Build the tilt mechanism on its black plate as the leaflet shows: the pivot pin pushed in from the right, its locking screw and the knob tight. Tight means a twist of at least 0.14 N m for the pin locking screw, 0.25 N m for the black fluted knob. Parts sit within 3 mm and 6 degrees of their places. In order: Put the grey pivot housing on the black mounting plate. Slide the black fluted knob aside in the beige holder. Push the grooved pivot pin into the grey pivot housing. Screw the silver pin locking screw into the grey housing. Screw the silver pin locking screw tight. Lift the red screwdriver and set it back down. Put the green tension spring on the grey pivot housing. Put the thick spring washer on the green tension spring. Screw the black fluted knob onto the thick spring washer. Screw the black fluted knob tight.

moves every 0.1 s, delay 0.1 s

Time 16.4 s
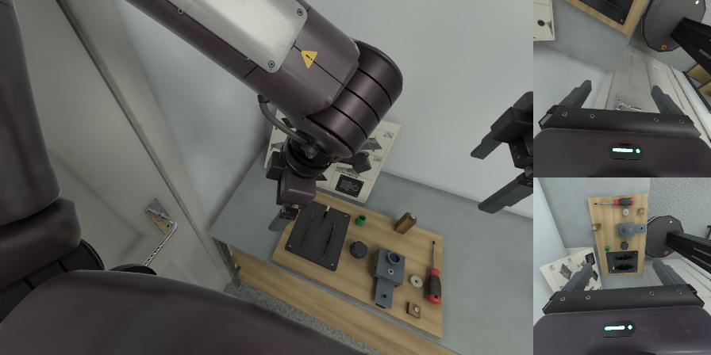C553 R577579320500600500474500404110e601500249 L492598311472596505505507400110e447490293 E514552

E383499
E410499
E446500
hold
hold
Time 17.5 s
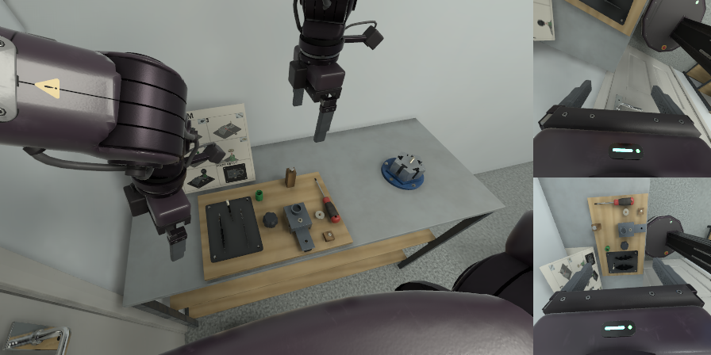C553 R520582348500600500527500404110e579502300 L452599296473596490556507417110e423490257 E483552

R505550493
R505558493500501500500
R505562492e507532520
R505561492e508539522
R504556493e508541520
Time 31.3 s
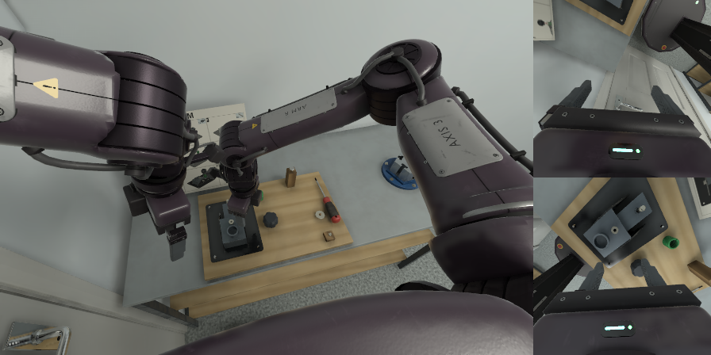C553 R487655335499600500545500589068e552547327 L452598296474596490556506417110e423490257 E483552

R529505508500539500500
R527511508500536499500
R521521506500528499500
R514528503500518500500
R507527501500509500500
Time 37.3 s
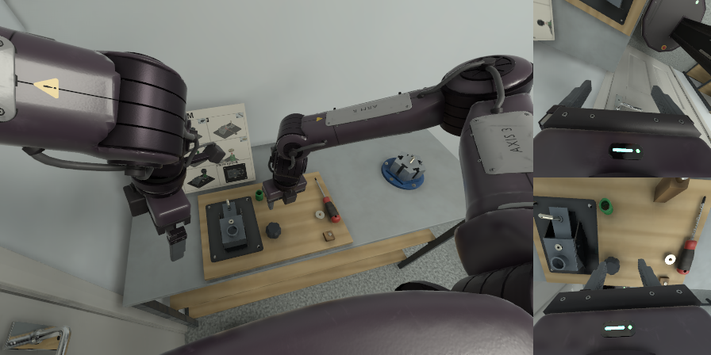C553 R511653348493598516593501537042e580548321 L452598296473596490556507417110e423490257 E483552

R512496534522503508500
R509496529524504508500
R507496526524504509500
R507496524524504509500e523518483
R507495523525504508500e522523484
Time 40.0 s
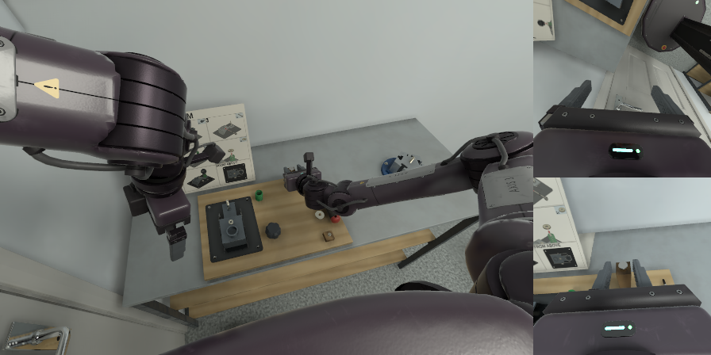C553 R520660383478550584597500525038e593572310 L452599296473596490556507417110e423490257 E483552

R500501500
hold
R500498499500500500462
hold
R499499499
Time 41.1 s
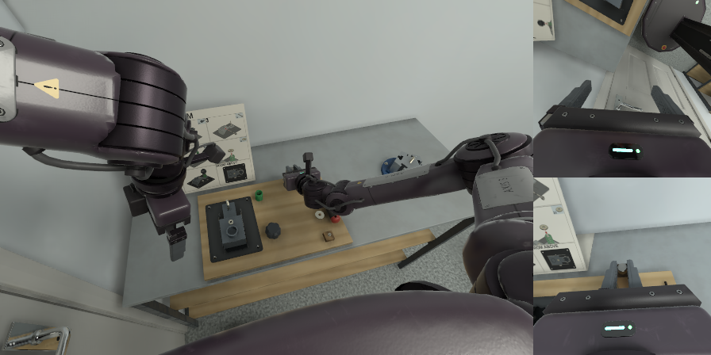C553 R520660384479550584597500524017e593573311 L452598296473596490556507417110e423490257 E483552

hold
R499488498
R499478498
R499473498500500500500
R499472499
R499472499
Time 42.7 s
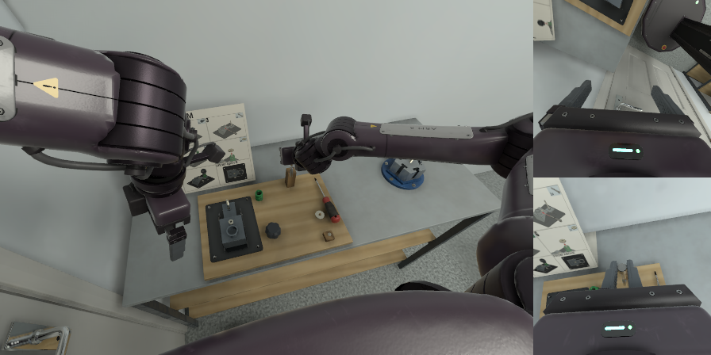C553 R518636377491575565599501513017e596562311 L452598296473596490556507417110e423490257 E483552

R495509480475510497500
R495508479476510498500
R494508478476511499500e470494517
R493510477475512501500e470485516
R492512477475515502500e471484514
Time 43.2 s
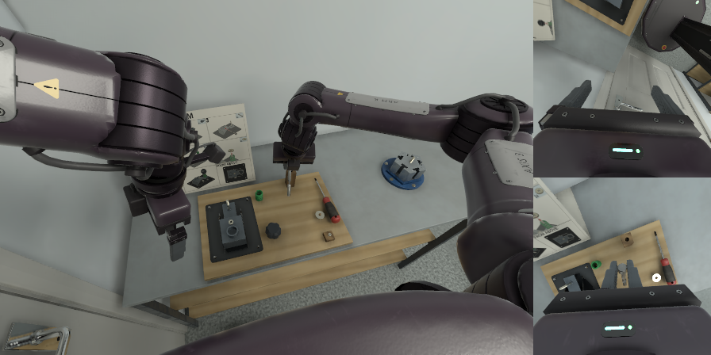C553 R516642366501597525600501493017e581559320 L452599296473596490556507417110e423490257 E483552

R492515476476520504500e474488511
R491519476478525506500e479490508
R491523476480530508500e488496504
R491527477483534509500e500513499
R490529478485536511500e512525494
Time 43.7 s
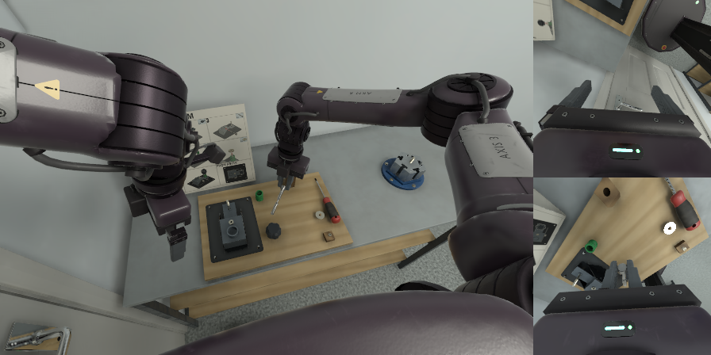C553 R511654354491599487583500444017e574557323 L452599296473596490556507417110e424490257 E483552

R489530480487537513500e520532489
R489528482490535513500e526530484
R490527483492533513500
R491524487495527512500
R493523491497520509500
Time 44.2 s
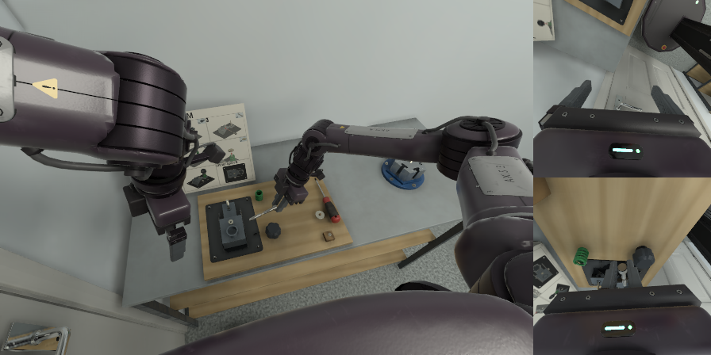C553 R506669345458589484534500406017e587572314 L452598296473596490556507417110e423490257 E483552

R495522495499512506500
R496520498
R498514499501502500500
R498506498
R499500498500500500500
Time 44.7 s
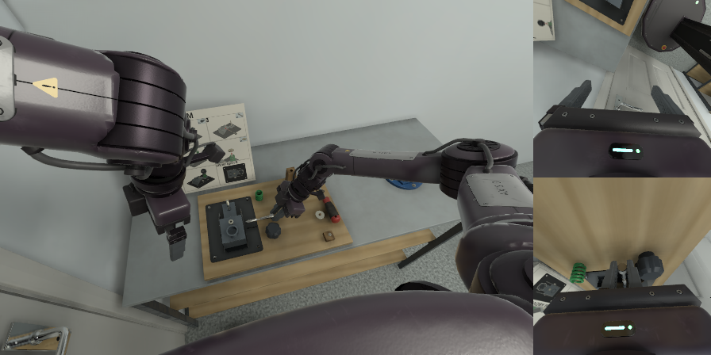C553 R504678344452587489523500403017e588578312 L452598296473596490556506417110e423490257 E483552

R500499498
hold
hold
hold
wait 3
R498498500
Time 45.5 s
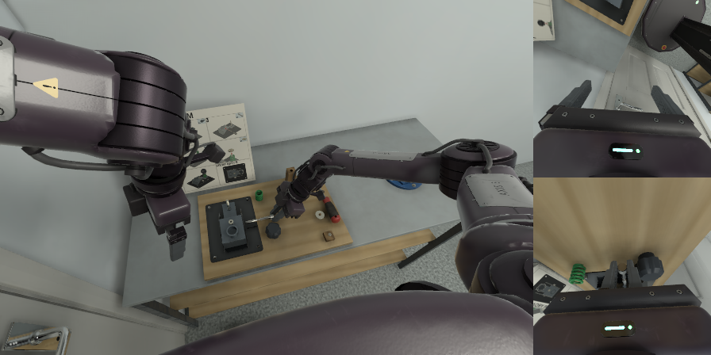C553 R504678344452587488523500403017e588578312 L452598296473596490556507417110e423490257 E483552

R497498501500499501500
hold
R498499499
R496499498
R494499497
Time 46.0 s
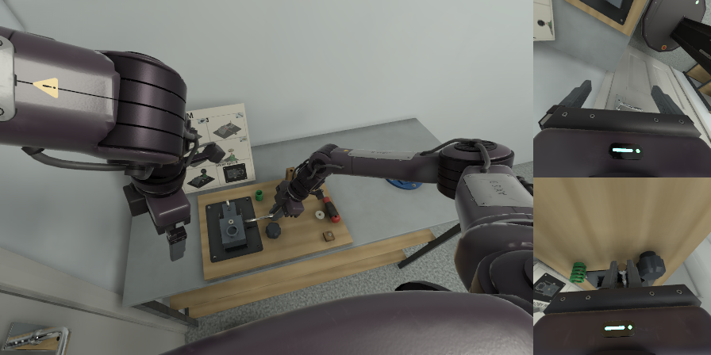C553 R503678344452587488524500403017e587578312 L452598296473596490556507417110e423490257 E483552

R493499497
R492499497
hold
hold
hold
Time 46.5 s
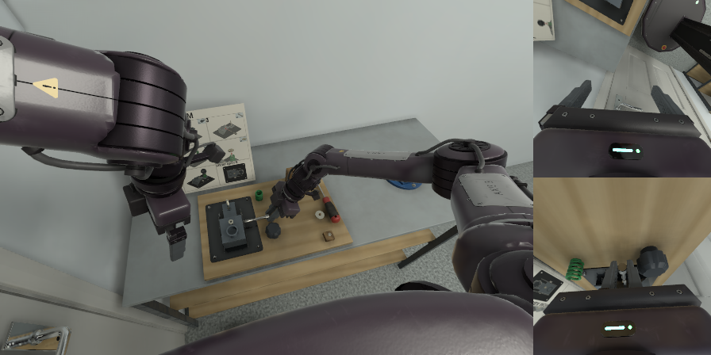C553 R500678344451587488524500403017e586579313 L452598296473596490556507417110e423490257 E483552

hold
hold
R491499496
R483499494
R479499494
R479499494
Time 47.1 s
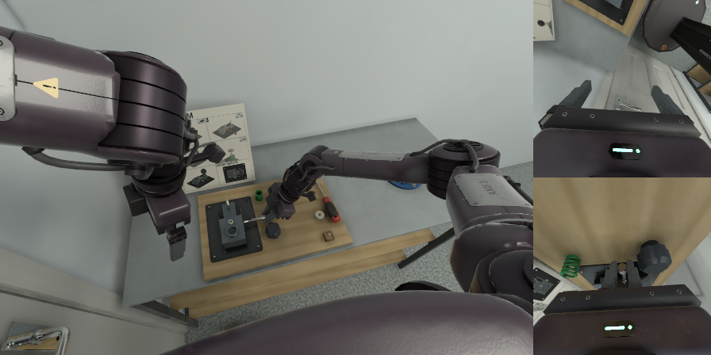C553 R494678342452587488524500403017e582580314 L452598296473596490556507417110e423490257 E483552

R479499494
R480499494
R483499495
R487499496e489500504
R490499496
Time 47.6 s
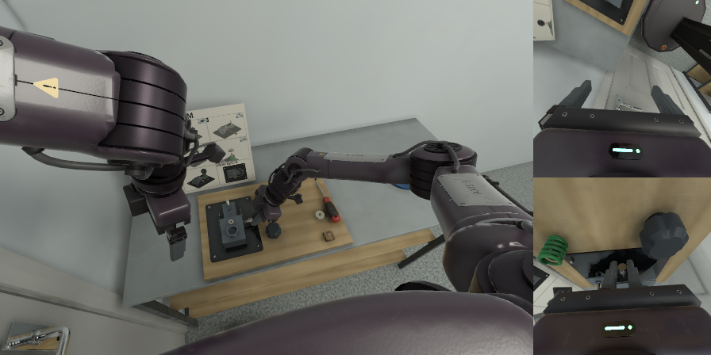C553 R485678340452587488524500403017e577582316 L452598296473596490556507417110e423490257 E483552

R492499497
R492499497
R492499497
hold
hold
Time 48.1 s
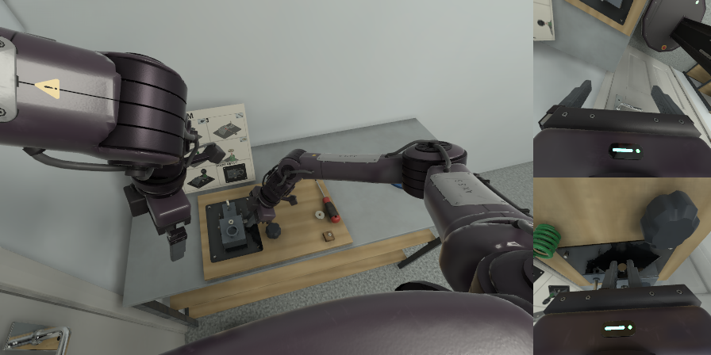C553 R482678339452587488524500403017e574582317 L452599296473596490556507417110e423490257 E483552

hold
hold
R497499498500500500513
hold
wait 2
R499500499
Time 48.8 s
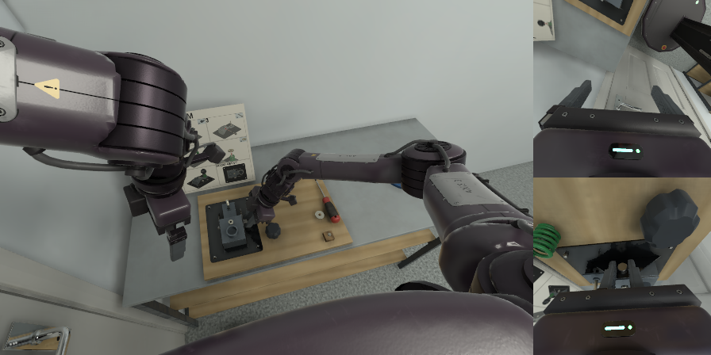C553 R481678339452587488524500403030e574582317 L452599296473596490556507417110e423490257 E483552

hold
R501491499
R504477499
R513465500501496499500
R523460498501488497500
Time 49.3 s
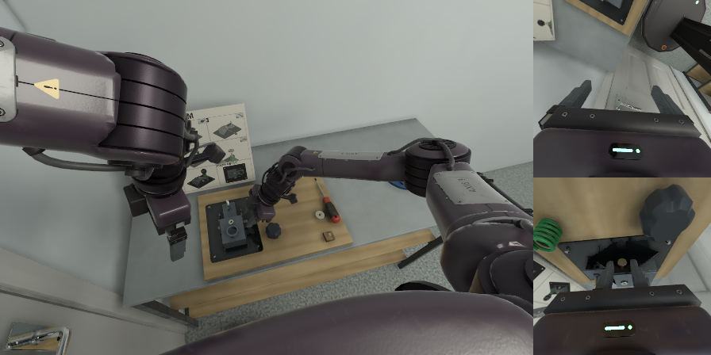C553 R483672339452587488525500403030e578578317 L452599296473596490556506417110e423490257 E483552

R532465494502478495500
R540477491504468493500
R545488489505462491500e497474508
R546495489506459492500e496475507
R545499490508459493500
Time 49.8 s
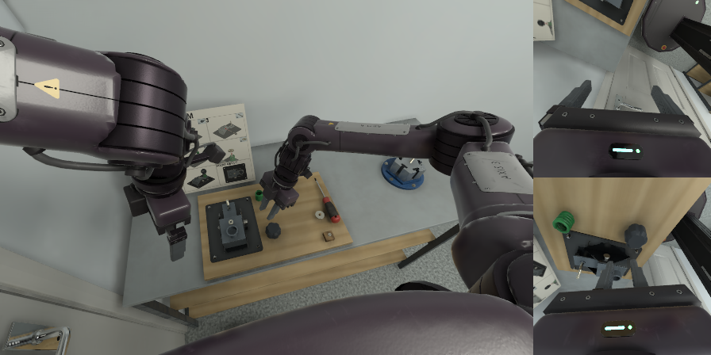C553 R503659335473593474571501429030e581564319 L452598296473596489556506417110e423490257 E483552

R545501490509459494500
R545500491510459495500
R544500492510459497500
R543500492510459498500
R542502492510460500500
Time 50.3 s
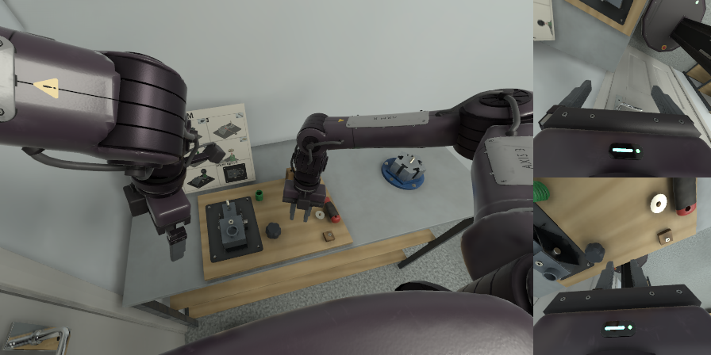C553 R528659331499598482600501500030e590557316 L452598296473596490556507417110e423490257 E483552

R539505493509461502500
R536510494509463503500e529495478
R530516494507470503500
R522523495505478503500
R514525497502486502500
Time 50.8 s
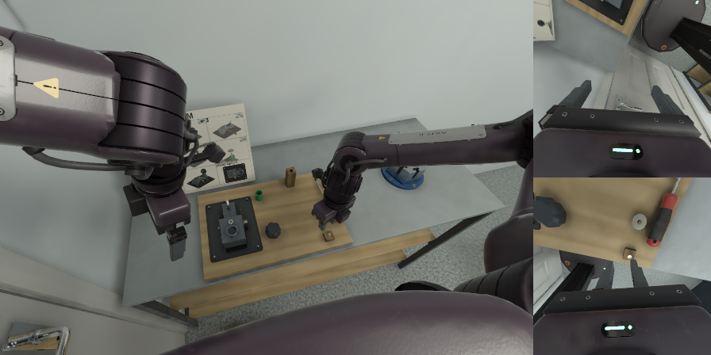C553 R547665329501600498579500561030e604556305 L452598296473596490556507417110e423490257 E483552

R506521499501494501500
R501515499
R500507499
R500501499
R500500499
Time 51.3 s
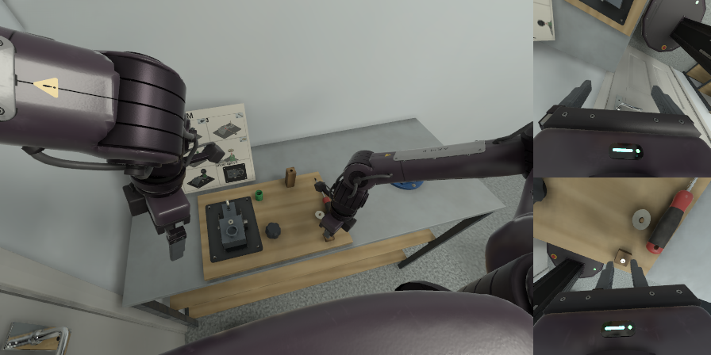C553 R550674328500600500574501568030e604558305 L452598296473596489556506417110e423490257 E483552

hold
hold
hold
R500504498
R500509498
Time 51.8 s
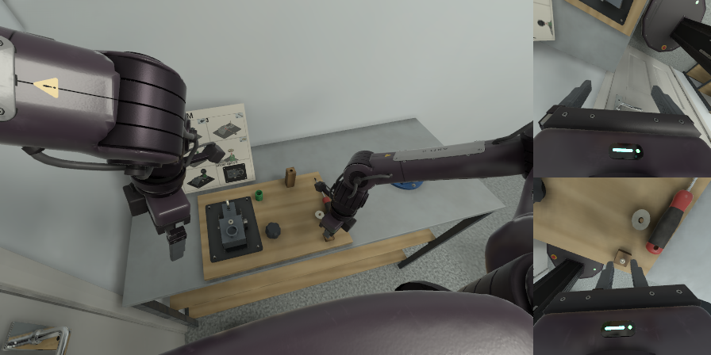C553 R550675328500600500574501568030e603558305 L452598296473596490556507417110e423490257 E483552

R501511498
R500509499501499500500
R500505498
R499501498500500500500
hold
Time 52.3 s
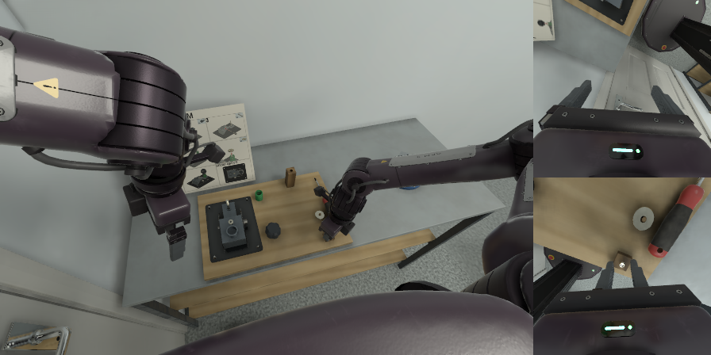C553 R550679328500600500573500568030e602560306 L452598296473596490556507417110e423490257 E483552

R499499499500500500470
hold
hold
hold
hold
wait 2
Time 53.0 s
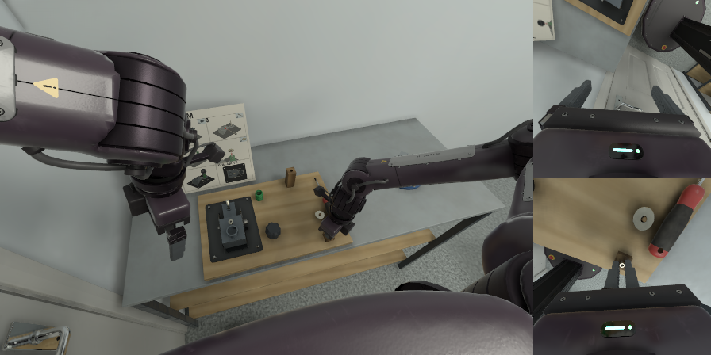C553 R550679328500600500573500568009e602560306 L452598296473596490556507417110e423490257 E483552

hold
R500499499
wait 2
R500492499
R499483499
R497473499500499500500
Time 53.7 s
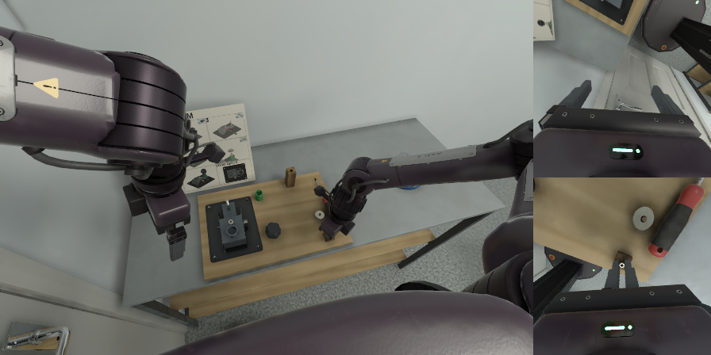C553 R550677328500600500573500568009e604559305 L452598296473596490556507417110e423490257 E483552

R494467499500496500500
R481463501500487499500
R466464502500478499500
R452472503500470499500
R444481504500464500500
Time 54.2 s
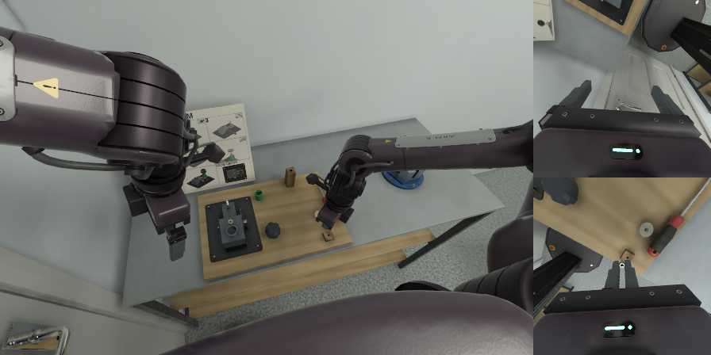C553 R539659329500600500554500584009e598553310 L452598296473596490556507417110e423490257 E483552

R441489505499461500500
R441495505500460500500e445495530
R441498504500460500500e442496525
R441499504500461500500e441497520
R440500504500461501500e441497514
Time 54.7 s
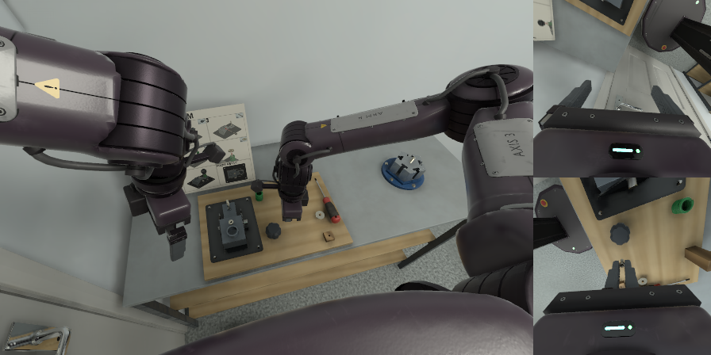C553 R508655332501600499482501598009e568551325 L452598296473596490556507417110e423490257 E483552

R441501504501462501500
R450503503501467500500
R459503502500472500500
R468504502500478501500
R474505502500482501500
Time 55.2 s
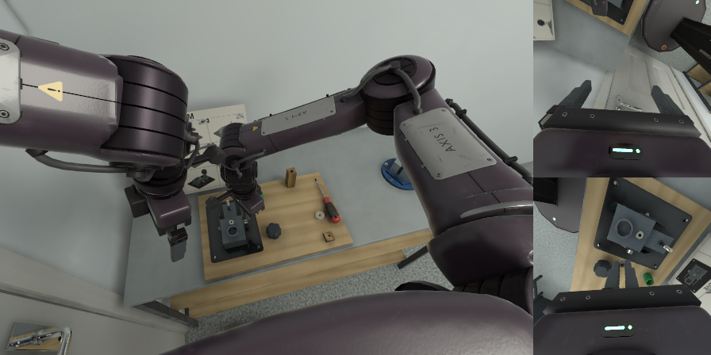C553 R480658334501600500428501569009e543551326 L452599296473596490556507417110e424491257 E483552

R477507501500484501500
R480510501501486500500
R487513501501491500500
R494514500500496500500
R500509499
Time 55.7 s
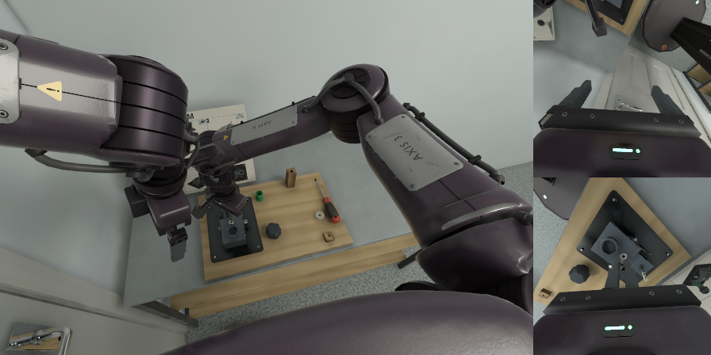C553 R470664335500600500413500550009e532555324 L452599296474596490556507417110e424491257 E483552

hold
hold
hold
hold
hold
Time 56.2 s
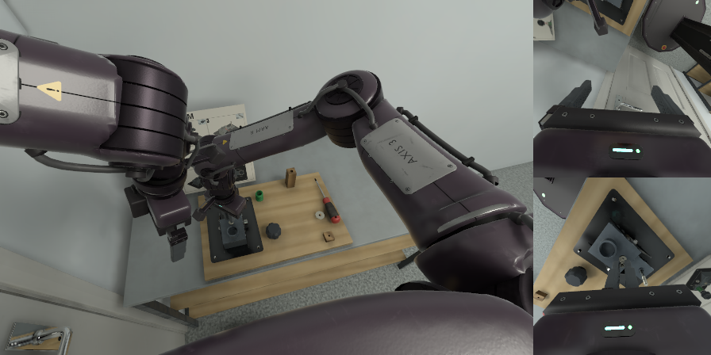C553 R470665335500600500413500549009e532555324 L452599296474596490556507417110e424491257 E483552

R501499500
hold
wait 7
R501503500
R501506500
R501507500
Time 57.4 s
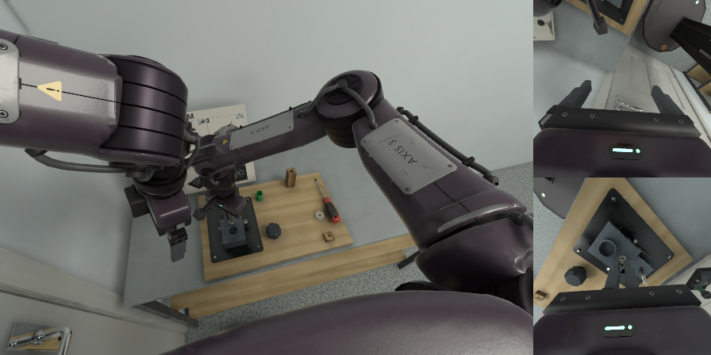C553 R470666336500600500413501549009e531556324 L452599296474596490556507417110e424491257 E483552

R500506499501500500500
R500503499
hold
R501499499
hold
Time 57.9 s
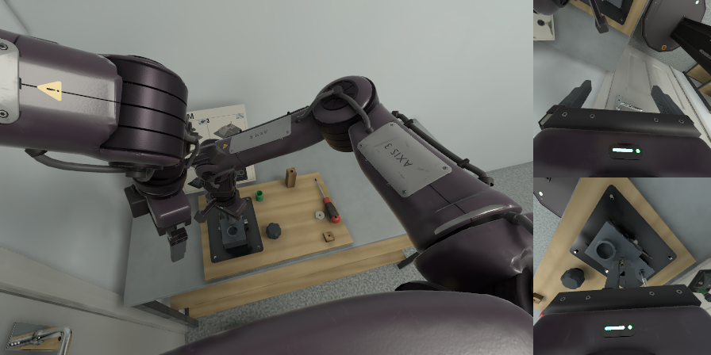C553 R470669336500600500413500549009e531557324 L452599296474596490556507417110e424491257 E483552

R501500499
R501504499
R501507499500504500500
R500505499500523500500
R501501499500543500500
R501501499500553501500
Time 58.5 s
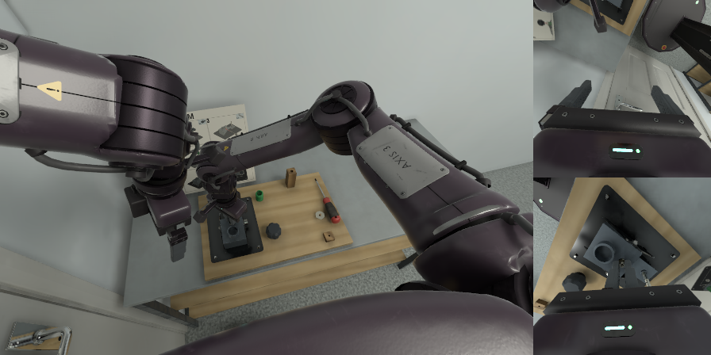C553 R470670336501600500427500568009e532561324 L452599296474596490556507417110e424491258 E483552

R501501499500556500500
R501501499500556500500
R500501499500555500500
R500501499500555500500
R500501499501556500500
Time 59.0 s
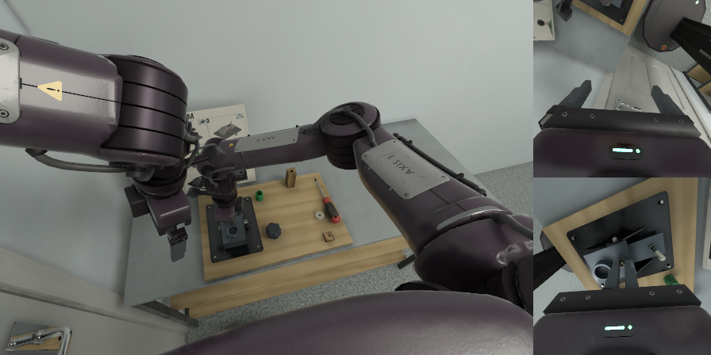C553 R470670336501600500521500598009e536570323 L452599296474596490556507417110e424491258 E483552

R500501499501556500500
R500501499500555500500
R500501499500555501500
R500501499501555500500e501508498
R500501500500556500500e499503499
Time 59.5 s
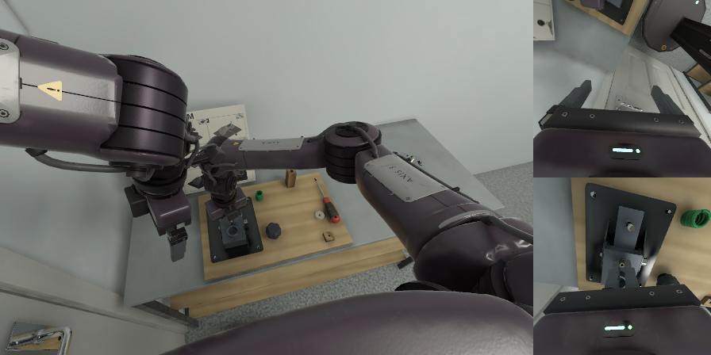C553 R470670336500600500595500531009e538577322 L452599296474596490556507417110e424491257 E483552

R500501500500556500500e498500500
R500501500500555500500e498501499
R501501500500555500500e500502499
R501501500500556500500e498500500
R501501500500556500500e498500500
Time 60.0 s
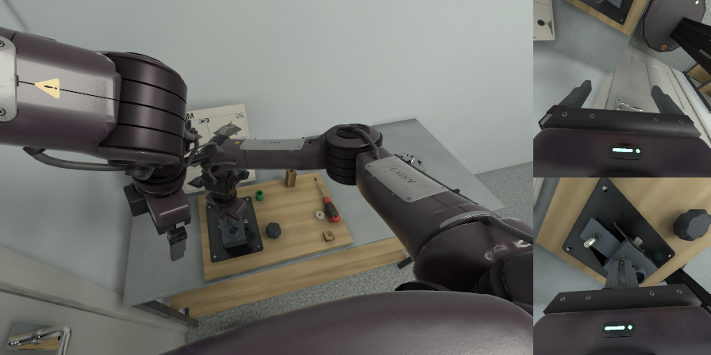C553 R470670336500600499575500433009e538577322 L452599296474596490556507417110e424490257 E483552

R501501500500555500500e498502499
R501501500500555499500e498504498
R501501500500556499500e497501499
R501501500500556500500e498501499
R501501500501555500500e499500499
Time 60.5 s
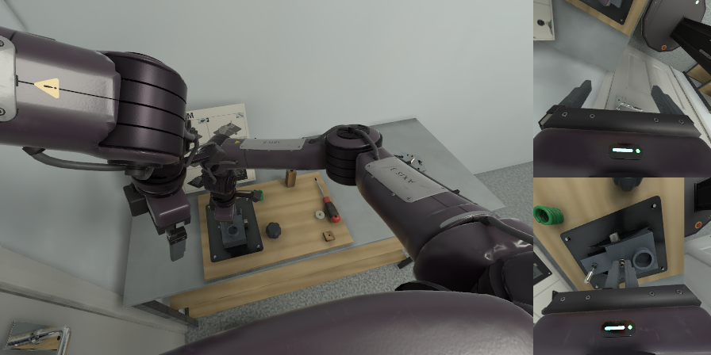C553 R470670336500600500480500402009e538577321 L452598296474596490556507417110e424490257 E483552

R501501499500555500500e498500500
R501501499500553500500e499501500
R501501499500548500500
R501501499500529500500
R501501499500511500500
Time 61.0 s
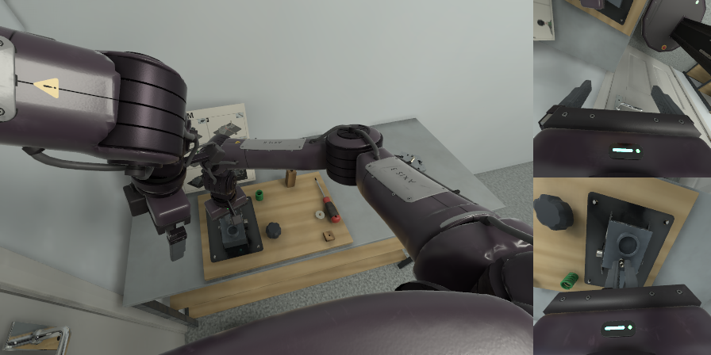C553 R470670336500600500409500458009e538578321 L452598296474596490556506417110e424490257 E483552

hold
hold
R501501499500500500510
R501501499500500500506
hold
hold
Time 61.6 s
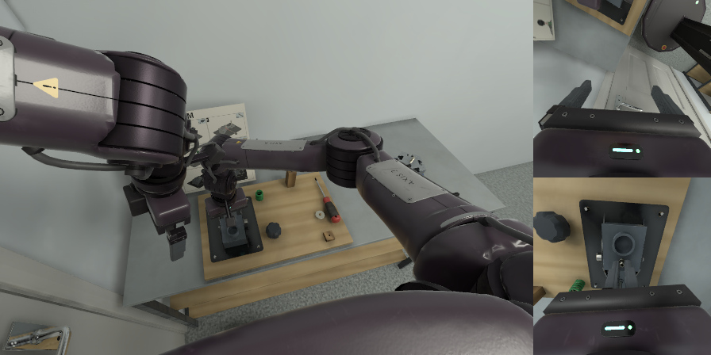C553 R470670336500600500407500462014e538579321 L452598296474596490556507417110e424490257 E483552

R500500499500496500500
R500498499500478500500
R500498498500459500500
R501499498500450500500e495487503
R501499498500448500500
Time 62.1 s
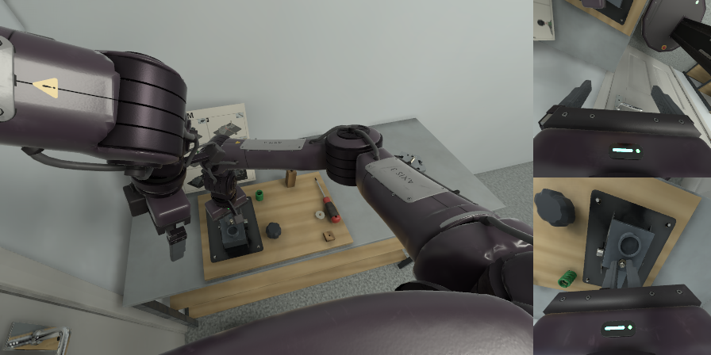C553 R470670336500600500431500428015e537575322 L452598296473596490556507417110e424490257 E483552

R500499499500448500500
R500499499500448500500e494487502
R501499499500448500500
R501499499500448500500
R501499499500448500500e491484502
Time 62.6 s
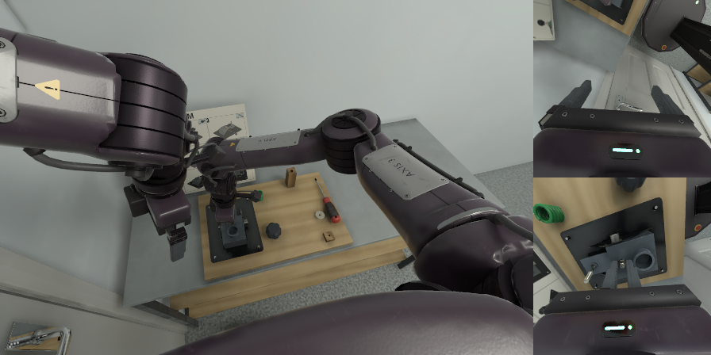C553 R470671336500600500523500403015e535568323 L452599296474596490556507417110e424490257 E483552

R500499499500448500500
R500499499500448500500
R501499499500448500500
R501499499500449500500
R501499499500449501500e489482499
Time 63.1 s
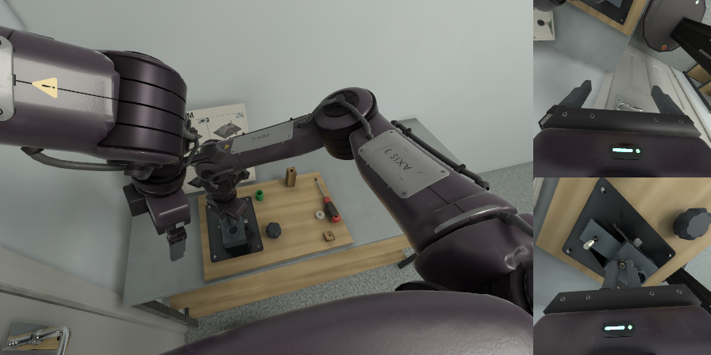C553 R470670336500600500594499466015e531560323 L452598296474596490556507417110e424490257 E483552

R500499499500448501500
R500499499500448500500
R501499499500448500500e494495499
R501499499500448500500e499502500
R501499499500448500500e500504500
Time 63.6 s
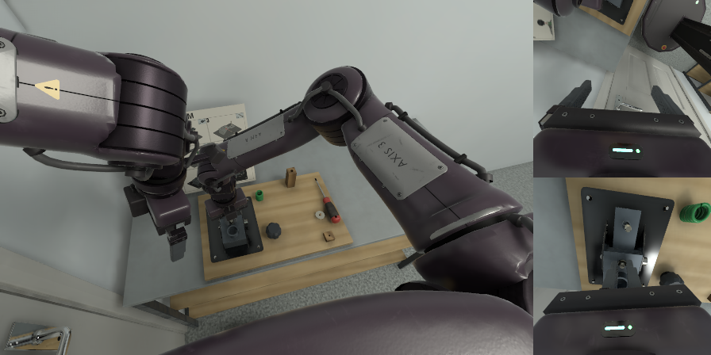C553 R470670336500600500580500560015e528553323 L452598296474596490556506417110e424490257 E483552

R501499500500449500500e499503500
R501499500500449500500e498501500
R500499499500448500500e498501499
R500498499500448500500e498501500
R501500499500448500500e498502500
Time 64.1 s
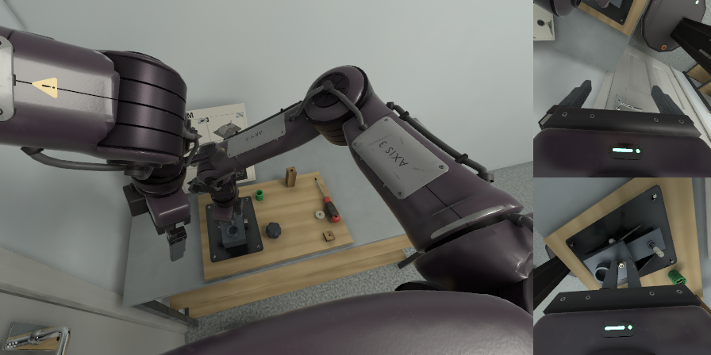C553 R470670336500600500494500600015e527554323 L452599296474596490556507417110e424491257 E483552

R501500499500448500500e497500500
R500499499500449500500e497500499
R501499498500457500500
R501499499500468500485
R500499499500482500500
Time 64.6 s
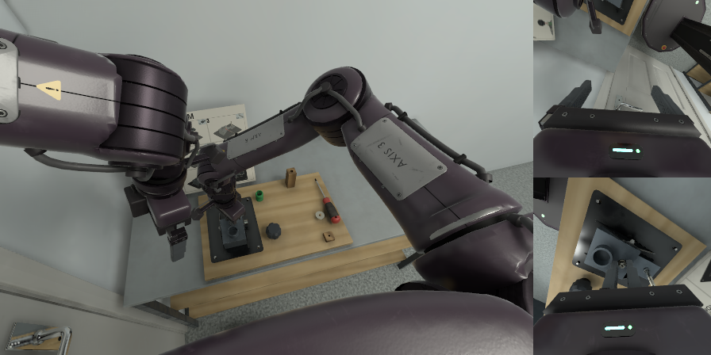C553 R470671336500600500419500558015e526552322 L452599296474596490556507417110e424491257 E483552

hold
hold
hold
hold
R501500499500504500500
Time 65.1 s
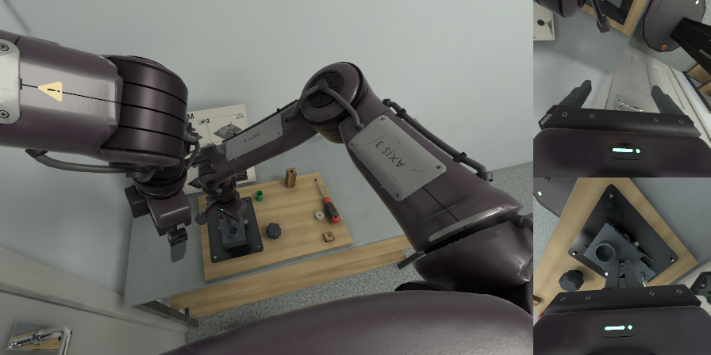C553 R470671336500600500413500549009e525552322 L452599296474596490556507417110e424491257 E483552

R501500499500523500500
R501500499500544500500
R501500499500553501500
R501500499500555501500
R501500499500554500500
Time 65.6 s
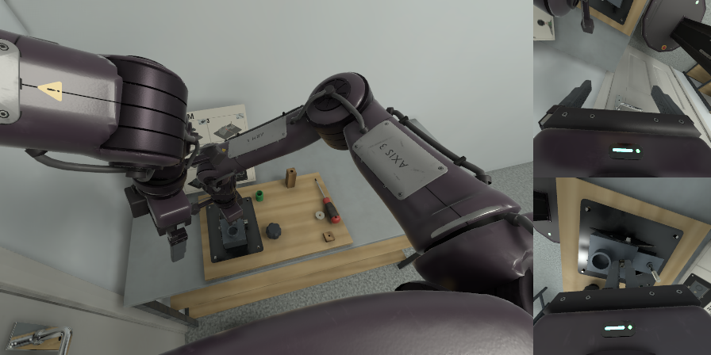C553 R470671336500600500461500592009e530559323 L452599296474596490556506417110e424491257 E483552

R501500499500554500500
R501500499500555500500
R501500499500555500500
R501500499500555500500
R501500499500554500500
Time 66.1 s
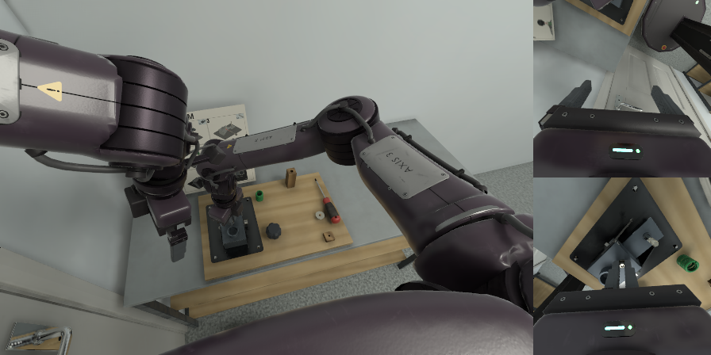C553 R470671336500600500560500580009e535568323 L452599296474596490556506417110e424491257 E483552

R501500499500554500500
R501500499500555500500
R501500499500555500500
R500500499500555500500
R500500499500555500500e499509498
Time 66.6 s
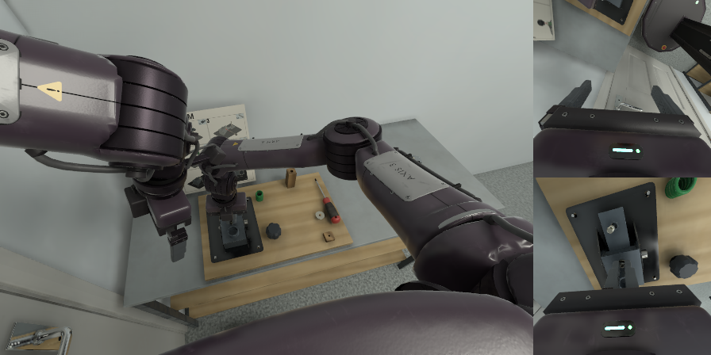C553 R470671336500600500599500489009e538576321 L452599296474596490556507417110e424491257 E483552

R500500499500554500500e499504499
R500500499500554500500e499502499
R500500499500555500500e497499500
R500500499500555500500
R500500499500555500500e499503499
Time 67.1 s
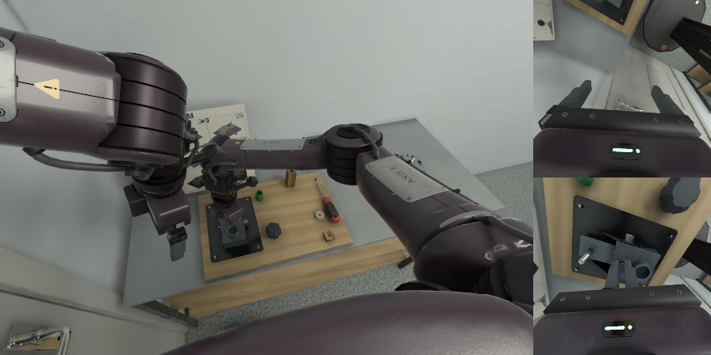C553 R470670336500600500540500409009e538577321 L452598296474596490556507417110e424490257 E483552

R500500499500555500500e498498500
R500500499500555500500e498500499
R500500499500554500500e498500499
R500500499500554500500e497499500
R500500499500553500500e498500500
